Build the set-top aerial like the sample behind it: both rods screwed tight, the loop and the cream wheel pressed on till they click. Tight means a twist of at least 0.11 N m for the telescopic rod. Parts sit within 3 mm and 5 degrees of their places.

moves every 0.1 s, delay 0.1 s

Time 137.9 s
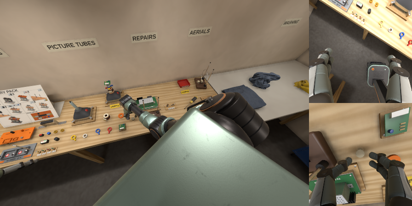C553 R451696362499600508400500495040t500471646i512528646m488529647e508622303 L349636257477595520573503569126t500575645i512426647m488426647e405617189 E456553

R502499499
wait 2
R502506500
R503513500
R503517500
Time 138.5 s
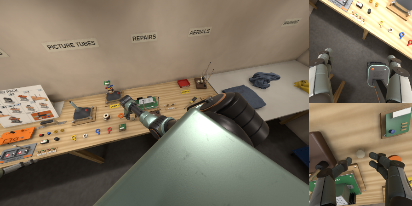C553 R452699363500600508400500495040t500471646i512528646m488529647e508622304 L349636257477595521573503569126t500575645i512426647m488426647e405617189 E456553

R502516500
R502514499
R502509499
R501504500
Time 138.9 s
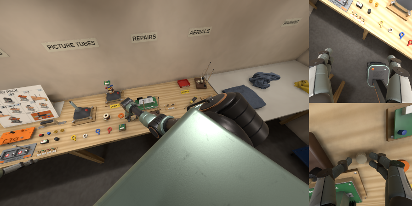C553 R452705362500600508400500495040t500471646i512528646m488529647e507620305 L349636257477595521573503569126t500575645i512426647m488426647e406617189 E456553

hold
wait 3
Rt500509499i500492500m500491499
Rt500513499i500488500m500487499
Rt500512500i500488500m500487500
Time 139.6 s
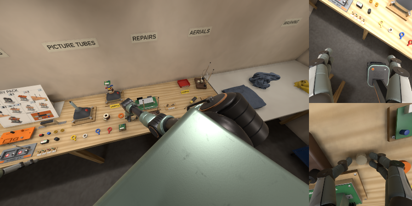C553 R452706363500600508400500495033t500475646i512525647m488525647e506620305 L349636257477595521573503569126t500575645i512426647m488426647e406617189 E456553

Rt500504499i500497499m500497499
Rt500516493i500488495m500488495
Rt500529484i500478490m500478490
R502495499t500534479i500473487m500473487
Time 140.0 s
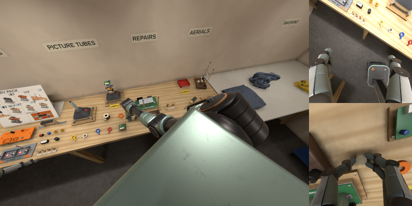C553 R452706363500600508400500495018t500483645i512518646m488518646e506620305 L349636257477595521573503569126t500575645i512426647m488426647e405617189 E456553

R503487497t500534478i500472486m500472486
R508479492t500534479i500471486m500470486
R514474485i500470486m500469485
R524469478
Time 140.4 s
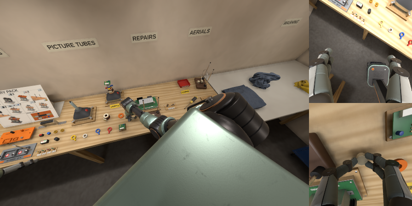C553 R454700360499600508400500495016t500485643i512518646m488518646e511624299 L349636257477595520573503569126t500575645i512426647m488426647e406617189 E456553

R534467474
R542466477500498500500
R546465487500495501500
R549471495500493501500
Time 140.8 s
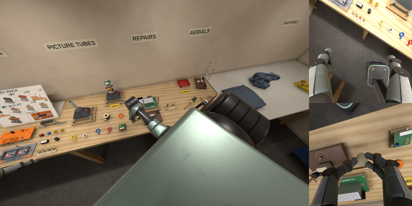C553 R468686351498600508400499493016t500485643i512518646m488518646e527631289 L349636257477595521573503569126t500575645i512426647m488426647e405617189 E456553

R551485498499492500500
R551501498499492499500
R548515498500493499500
R541522503500494499500
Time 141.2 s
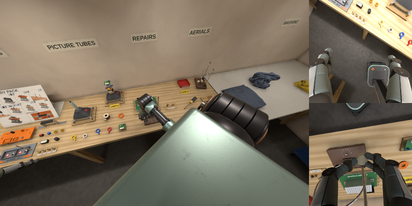C553 R488682350497600508402499482016t500485643i512518646m488518646e548631289 L348636257477595520573503569126t500575645i512426647m488426647e405617189 E456553

R528523512500495499500
R513519519
R503512518500499500500
R500506513
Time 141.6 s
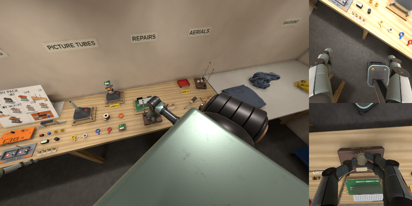C553 R497691355498600508403500476016t500485643i512518646m488518646e554629295 L348636257477595521573503569126t500575645i512426647m488426647e405617189 E456553

hold
hold
R501499498
hold
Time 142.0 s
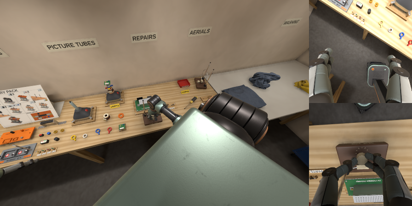C553 R497692358498600508403500476016t500485643i512518646m488518646e554629296 L349636257477595521573503569126t500575645i512426647m488426647e405617189 E456553

hold
hold
hold
R499503500
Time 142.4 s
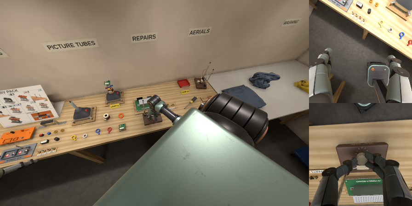C553 R497692358498600508403500476016t500485643i512518646m488518646e554629296 L348636257477595520573503569126t500575645i512426647m488426647e405617189 E456553

R498508500
R499510500
R500509500
R500509499
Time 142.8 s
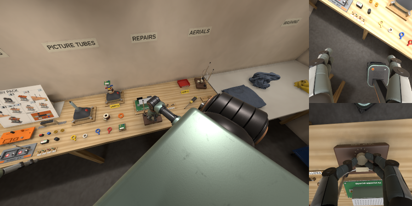C553 R496695358498600508403500476016t500485643i512518646m488518646e552629295 L348636257477595521573503569126t500575645i512426647m488426647e405617189 E456553

R500509499
R501509500
R500509500
R500511499
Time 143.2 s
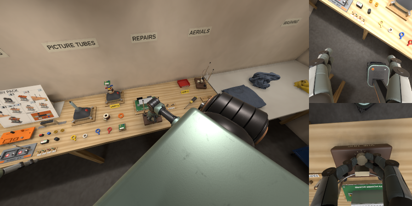C553 R496698358498600508403500476016t500485643i512518646m488518646e551630295 L348636257477595521573503569126t500575645i512426647m488426647e405617190 E456553

R501514499t500533480i500470485m500469484
Rt500535478i500471486m500471486
R501513499
hold
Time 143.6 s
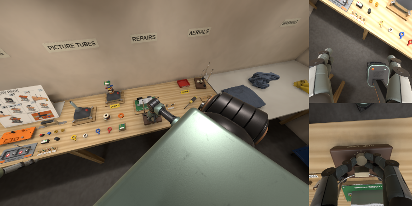C553 R496699359497600509403499476016t500484643i512517645m488516645e550630297 L348636258477595521573503569126t500575645i512426647m488426647e405617191 E456553

hold
R501509499t500519491i500485495m500485495
R501505499t500501500i500499500m500499500
R501502500t500499500i500501500m500501500
R502500500t500498500i500503500m500503500
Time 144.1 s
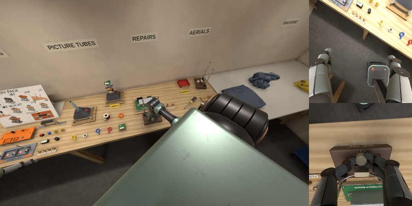C553 R496699358497600508403499476019t500481644i512518645m488517645e550630295 L348636257477595521573503569126t500575645i512426647m488426647e405617190 E456553

R502498499t500498500i500504500m500504500
R502497499t500492501i500509501m500509501
R501496499t500480501i500519501m500519501
R501495499t500483501i500516501m500516501
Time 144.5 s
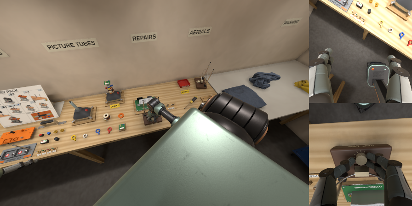C553 R496698358498600508403500476037t500472645i512527646m488527646e551630295 L348635257477595520573503569126t500575645i512426647m488426647e405617189 E456553

R502488497
R503479494
R504467488m500502500
R505460481
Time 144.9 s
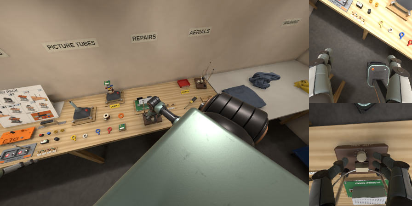C553 R497690355498600508403500476059t500461645i512537646m488537646e555629294 L348636257477595520573503569126t500575645i512426647m488426647e405617189 E456553

R506458477
R507464478
R505473483
R503483490
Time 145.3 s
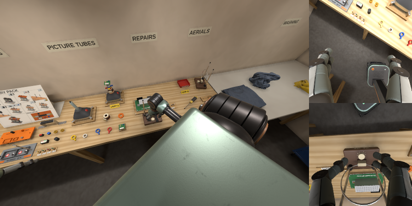C553 R499675347498600508403500476059t500461645i512537646m488537646e561628292 L348636257477595521573503569126t500575645i512426647m488426647e405617189 E456553

R502491495
hold
hold
hold
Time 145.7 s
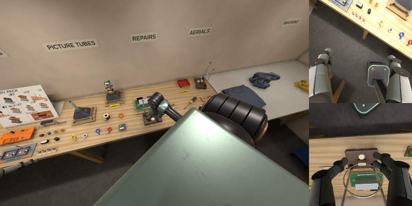C553 R499673346498600508403500476059t500461645i512537646m488537646e562628291 L348636257477595520573503569126t500575645i512426647m488426647e405617189 E456553

hold
hold
hold
hold
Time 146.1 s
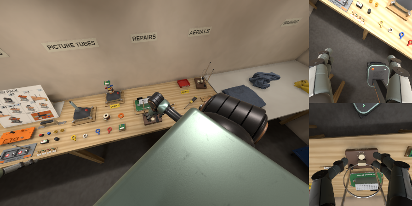C553 R499673346498600508403500476059t500461645i512537646m488537646e562628291 L348636257477595521573503569126t500575645i512426647m488426647e405617189 E456553

hold
hold
hold
hold
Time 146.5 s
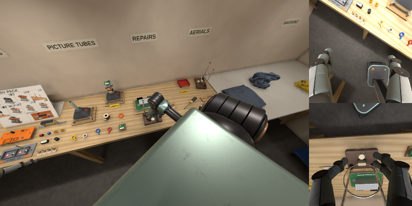C553 R499673346498600508403500476059t500461645i512537646m488537646e562628291 L348636257477595520573503569126t500575645i512426647m488426647e405617189 E456553

done
